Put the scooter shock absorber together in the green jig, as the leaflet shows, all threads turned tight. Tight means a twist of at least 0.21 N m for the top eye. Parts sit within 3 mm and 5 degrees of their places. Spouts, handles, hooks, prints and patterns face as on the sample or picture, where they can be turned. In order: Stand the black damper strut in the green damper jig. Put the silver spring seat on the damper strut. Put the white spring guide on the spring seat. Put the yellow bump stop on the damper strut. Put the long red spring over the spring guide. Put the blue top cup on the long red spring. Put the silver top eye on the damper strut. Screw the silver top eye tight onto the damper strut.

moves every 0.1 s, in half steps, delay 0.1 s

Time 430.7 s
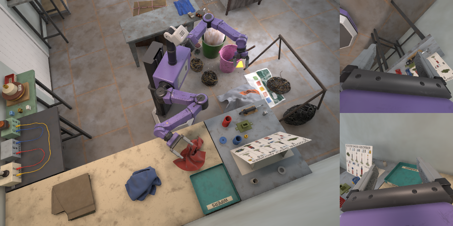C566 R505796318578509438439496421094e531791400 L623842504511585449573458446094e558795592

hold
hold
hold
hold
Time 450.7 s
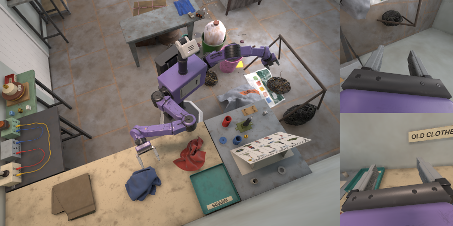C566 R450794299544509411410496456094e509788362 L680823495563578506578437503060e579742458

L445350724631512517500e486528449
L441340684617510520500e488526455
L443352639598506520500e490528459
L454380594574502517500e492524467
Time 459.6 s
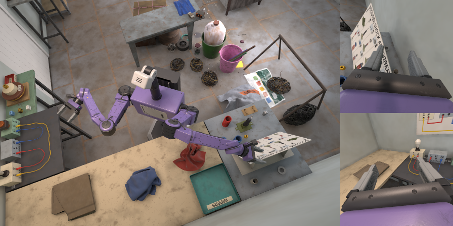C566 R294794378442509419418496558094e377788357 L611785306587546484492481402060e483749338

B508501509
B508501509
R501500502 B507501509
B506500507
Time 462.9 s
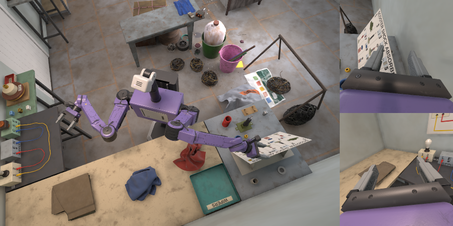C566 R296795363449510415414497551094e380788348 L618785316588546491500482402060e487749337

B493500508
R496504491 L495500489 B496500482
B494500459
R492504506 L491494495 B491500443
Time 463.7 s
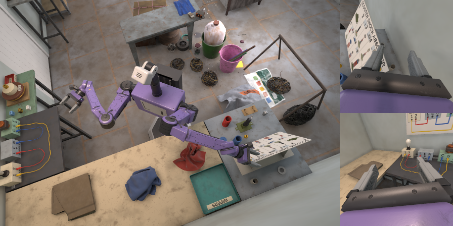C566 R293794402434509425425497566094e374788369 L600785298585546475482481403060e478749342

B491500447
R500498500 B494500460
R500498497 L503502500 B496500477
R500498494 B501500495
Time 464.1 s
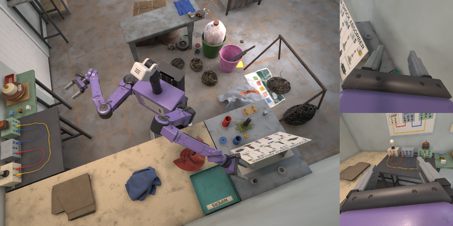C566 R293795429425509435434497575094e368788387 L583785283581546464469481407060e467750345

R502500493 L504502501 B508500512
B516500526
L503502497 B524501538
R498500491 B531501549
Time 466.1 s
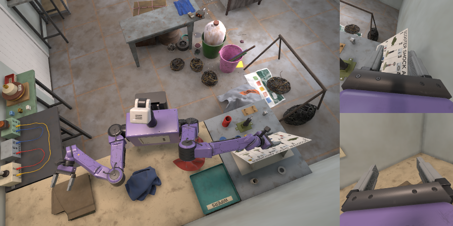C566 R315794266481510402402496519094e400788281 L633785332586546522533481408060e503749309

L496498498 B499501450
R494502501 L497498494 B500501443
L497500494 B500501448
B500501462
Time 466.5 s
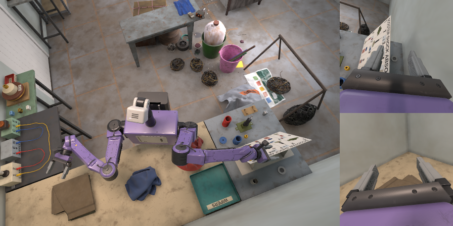C566 R301795286468510406405497532094e388788288 L625785307588546510520481404060e495749303

R504498501 B500501482
L505502505
R505498496
hold
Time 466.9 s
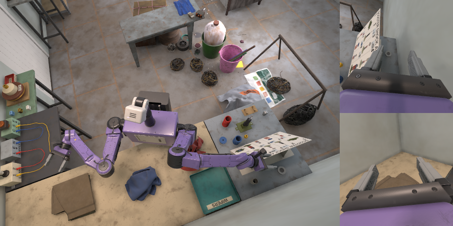C566 R297794294463509407407496536094e382788293 L622785299589546505516481403060e490749300

hold
hold
L499498502
hold
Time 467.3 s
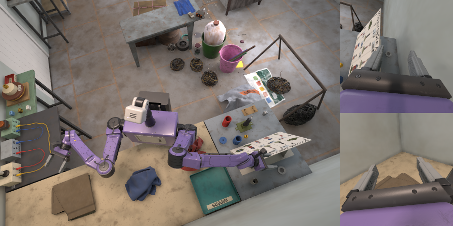C566 R297794293464509407407497536094e383788293 L622785299589546506516481403060e490749300

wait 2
L500500500
hold
L502502499500500500514 B500500500
L509514495500498500500
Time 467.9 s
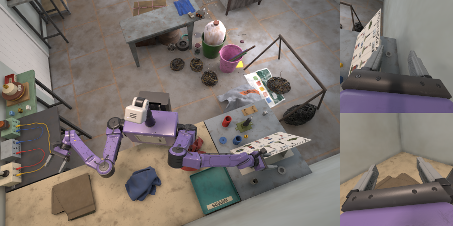C566 R297794293464509407407496536094e383788293 L622785299588546506516481403060e490749300

L520530488502496501500e520526467
L535556477505494503500e539544447
L549580469505492503500
L562600468505490505500
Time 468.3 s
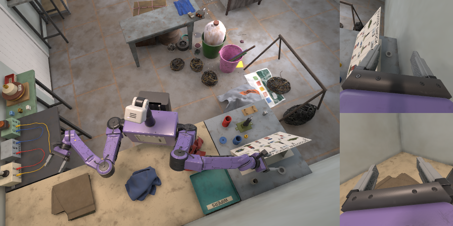C566 R297794293464509407407497536094e383788293 L625789298588547508518482403074e493753295

L568608470505488505500
L571610478507488504500
L572612482507488504500
L571614488507488504500e581600464
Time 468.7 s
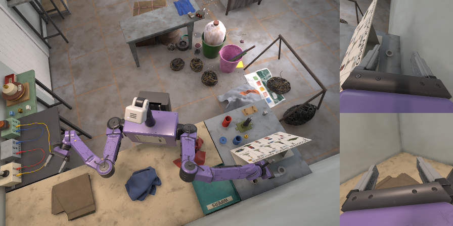C566 R297794293464509407407496536094e383788293 L636807292586549516525487404074e506767284

L573614492507488504500
L575614499507488504500
L574612506507488504500
L574612512505488505500
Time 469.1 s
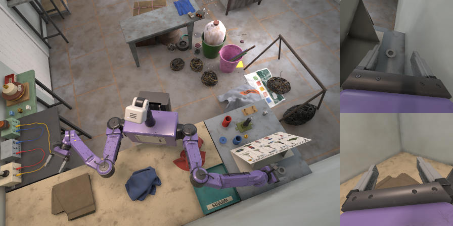C566 R297794293464509407407496536094e383788293 L649828291583550525533492406074e521786278

L573610516505490505500
L571604521505490505500
L567596524505490505500e582582545
L552578523505492503500e568562543
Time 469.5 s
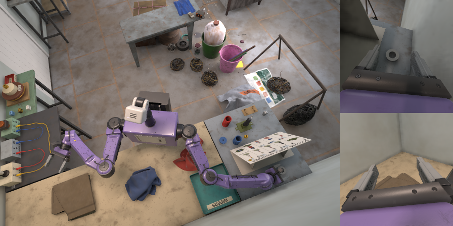C566 R297794293464509407407496536094e383788293 L662847293579551533540497408074e536806282

L538556516
L519530509502498501500
hold
L500500500500500500500
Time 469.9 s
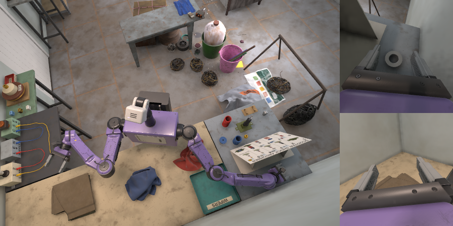C566 R297794293464509407407496536094e383788293 L670859297577551538544500410074e546815288

L499498498
hold
hold
hold
L502510501
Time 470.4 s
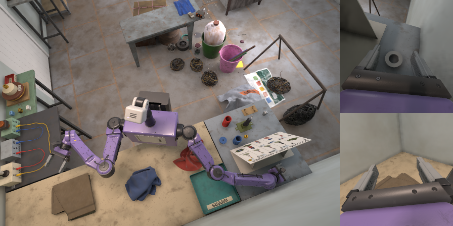C566 R297794293464509407407496536094e383788292 L670859297577551538544500410074e546815288

L507522502
L512536505
L514540506
L512540507
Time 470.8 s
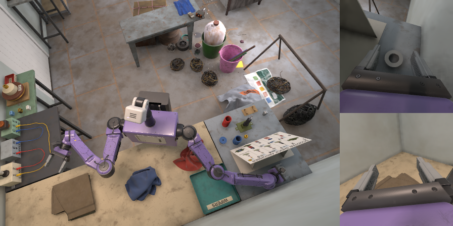C566 R297794293464509407407496536094e383788293 L671862297577551538544500410074e548817290

L510534505
L508528506
L507522504
L505516503
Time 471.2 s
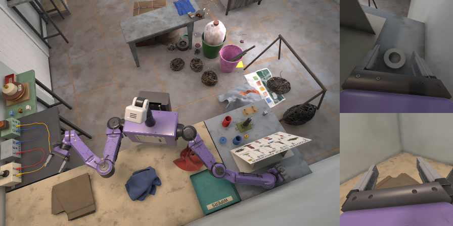C566 R297794293464509407407496536094e383788293 L673868298577551538544500410074e550822294

L502508501500500500468
L500500500
hold
hold
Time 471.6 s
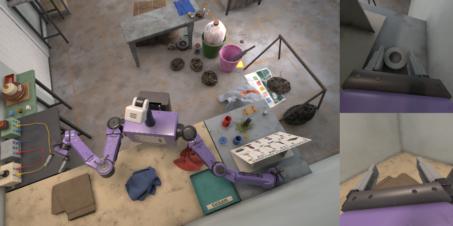C566 R297794293464509407407496536094e383788293 L674870299577551538544500410054e552823295

L500498500
hold
L500496500
hold
hold
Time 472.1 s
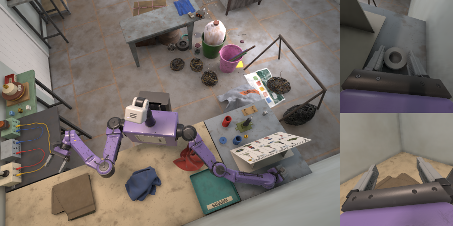C566 R297794293464509407407496536094e383788292 L674870298577551538544500410054e551823295

hold
L500484500
L500466500
L499434502
L495408504
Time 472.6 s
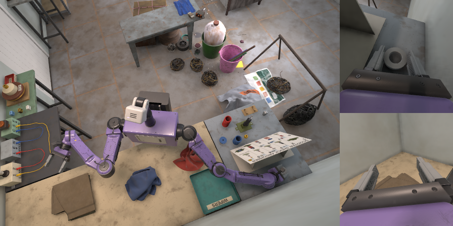C566 R297794293464509407407496536094e383788292 L674868298577551538544500410054e551821294

L492388509
L491378511500500500500
L489374513
L487372514
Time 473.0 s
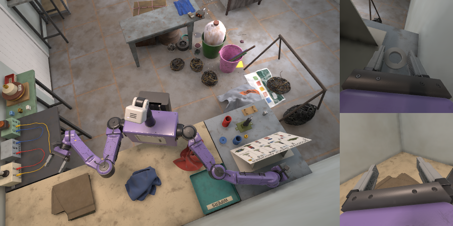C566 R297794293464509407407496536094e383788293 L673850299577552537544500410054e548811289

L485374515
L484374517
L485374519
L481374522
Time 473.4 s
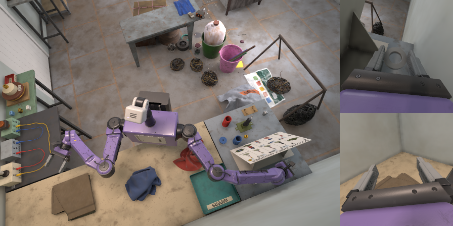C566 R297794293464509407407496536094e383788293 L670827302577552537543500410054e544797286

L478376525
L472384533
L457404548e463444496
L441424565e450448491
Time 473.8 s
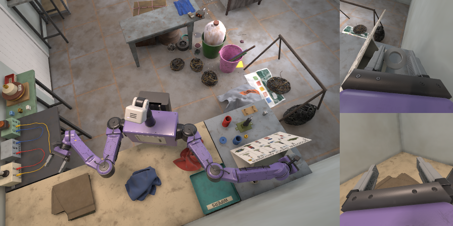C566 R297794293464509407407496536094e383788293 L667806306577552537543500410054e541785285

L432436569
L436440566
L452448551
L469460536
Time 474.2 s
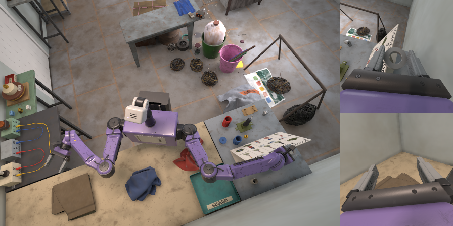C566 R297794293464509407407496536094e383788293 L656793317577551537543500410054e531775284

L486478516
L495490505
hold
hold
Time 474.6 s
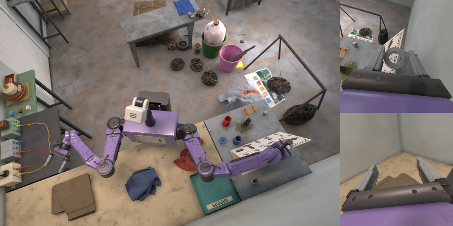C566 R297794293464509407407496536094e383788293 L652787322577552537544500410054e528771285

hold
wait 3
L500502500
hold
hold
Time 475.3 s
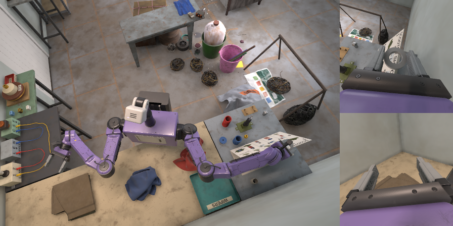C566 R297794293464509407407496536094e383788293 L652788322577552538544500410054e528771285

hold
B500500501
B500500508
B500500521
R502500499 L501500502 B500500538
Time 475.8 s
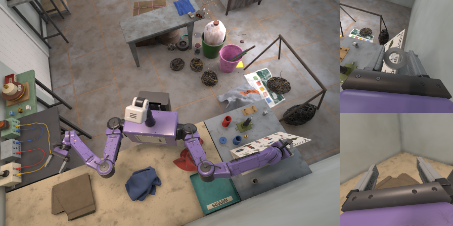C566 R298795291465509407406497535094e383788292 L652788324577551539545500411054e529772285

R504498499 L503502503 B500500553
R503498497 L503502505 B500500565
R504498497 B500500573
L501500504 B500500577
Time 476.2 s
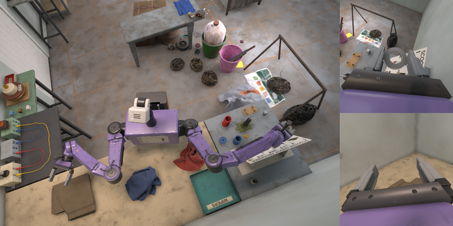C566 R312794269479509403402496520094e395788284 L658788356570552550558500418054e540772297

B500500577
B500500574
B500500567
L498498500 B500500557
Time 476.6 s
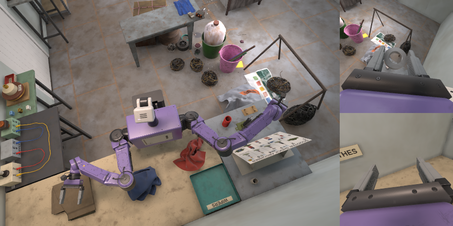C566 R338794242500509400400496499094e416788275 L657788401558552563574500432054e554771318

B500500544
R496502501 L498496498 B499500529
L499498496
R493502503 L499498494 B492500502
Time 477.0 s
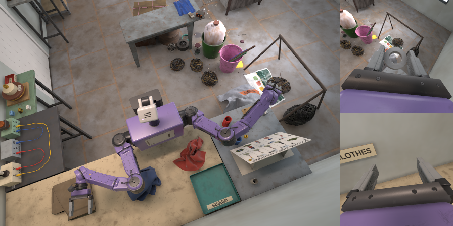C566 R353794231512509401401496488094e429788271 L653788424550552569581500441054e561771332

B480500499
B464500500
B451500501
B441500501
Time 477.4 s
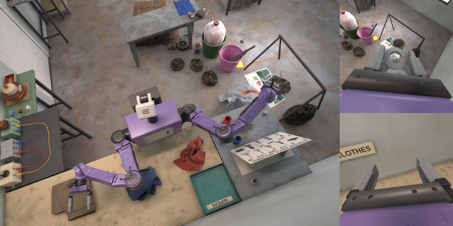C566 R349795239511510401401496488094e426788278 L650788431550551570581501441054e558772339

B436500501
B435500501
B439500501
R500500498 B447500501
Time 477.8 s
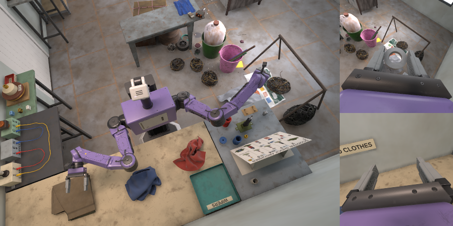C566 R340794264511509401401496488094e418788301 L640788456550552569581500441054e550772362

B459500500
B473500500
B487500499
B497500492
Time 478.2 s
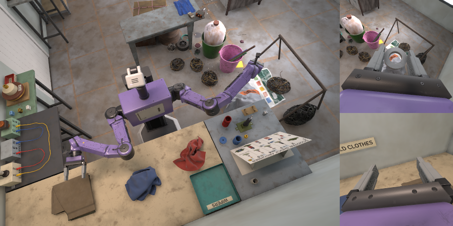C566 R335794279512509401401497488094e411788317 L634788472550552569581500441054e543771379

B501500478
R498502498 L501498494 B501500460
B500500445
L496496497 B500500434
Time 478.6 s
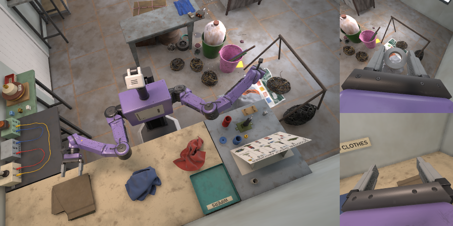C566 R326794285505509401400496495094e406788319 L638788456555552566577500436054e541772374

R496500502 B500500426
R498500502 L500500496 B500500422
B500500422
L498498500 B500500427
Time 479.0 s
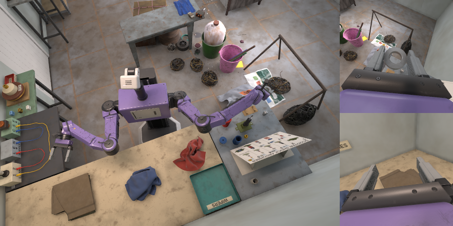C566 R299794310484510402401496516094e386788326 L641788412567552553562500421054e529772353

B500500434
R500500500 B500500445
L502502502 B500500458
L503502503 B500500475
